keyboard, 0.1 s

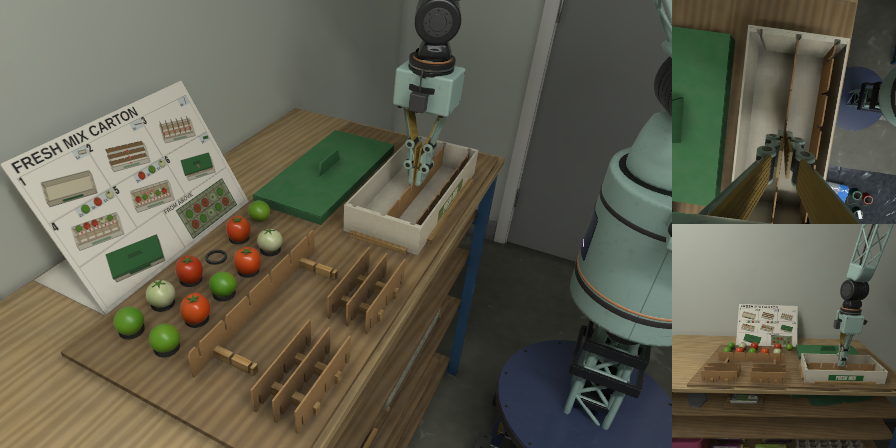R 184 611 1059, -2 100 1, 87 2 -48, 2. Base. Camera 695, 0 58 82, 100 -1 0

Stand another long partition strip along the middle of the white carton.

> z10
